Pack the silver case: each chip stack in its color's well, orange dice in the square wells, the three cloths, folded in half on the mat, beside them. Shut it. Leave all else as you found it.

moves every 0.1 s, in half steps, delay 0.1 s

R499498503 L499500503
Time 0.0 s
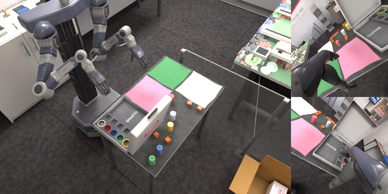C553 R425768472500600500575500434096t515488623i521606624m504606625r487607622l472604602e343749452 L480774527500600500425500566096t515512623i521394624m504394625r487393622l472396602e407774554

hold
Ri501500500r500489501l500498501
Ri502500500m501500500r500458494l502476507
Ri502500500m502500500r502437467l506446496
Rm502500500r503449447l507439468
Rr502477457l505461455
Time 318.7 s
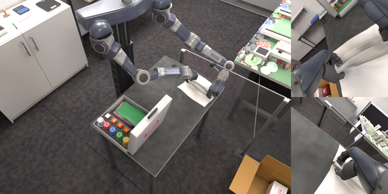C553 R574814522502600503566496575011t516534623i523559624m506560624r490540560l479540554e486748474 L609814489500600499566501575026t515471624i524429626m506432625r490459565l478461559e573748555

Rt499494502i500506501m500506501r500501504 Lt500503500i499506499m500501500
Ri500506501r500501504l500499502 Lt500501500i499507499
Rt499493501i500505500l500500502
Rt499494501i500502500m500499500r500500502 Lt500498500i500504499m500502500
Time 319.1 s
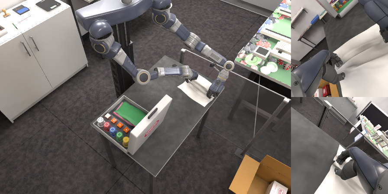C553 R574813522502600503566496575017t516533623i524564625m506565625r490541563l479540557e487748475 L609814488499600499566501575028t515474624i524430626m506433625r490459566l478461559e573748555

Rt499494502l500500502 Lt500494499i499506499m500503499
R497502499t499496501i500501500r500499501 Lt501487497i499509498m500506498r500500497l501499498
Rt500502500i500498500m500498499r500499500 Lt501484495i499512497m500508497
R497504499t500507498i500495499m500496498r500500497l501500497 Lt501489497l501499497
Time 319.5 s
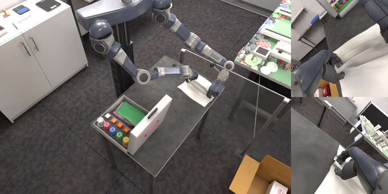C553 R574813522502600503566496575019t515532624i524566625m506565625r490541566l478539559e487748475 L609814488499600499566501575020t515468623i524431626m506436624r490459565l479461559e573748555

Rt501512497i499493499m500494498 Lt501492498i499509498m499504499r500500497
Rt501513496i499493498m500494498r500500497 Lt500497500l500500498
R499502503r500500497l501500498 Lt500499500r500500497l500500498
Rt500503499i500497499l500500498 Lt500502501i500503500m500501501r499500497l500500498
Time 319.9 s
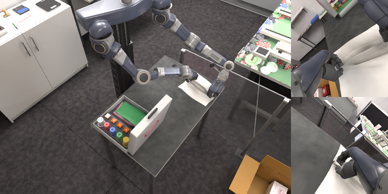C553 R574814522502600503566497575004t516541621i523561624m506559623r490541563l479539556e487748475 L609814489500600500566501575001t516457620i523440624m506442623r491459561l479460556e573748555

Rt500499500i500499500m500500501r500500497l500500498 Lt499504502i500502500m501500501l500499498
Rt500500501r499500497l500500498 Lt499505502i500501500r500499498l500499498
Rt500506498i500496499m500497499l500501498 L499502503t499505502i500501500m500499501
Rr500501498l500501498 Lr500499500
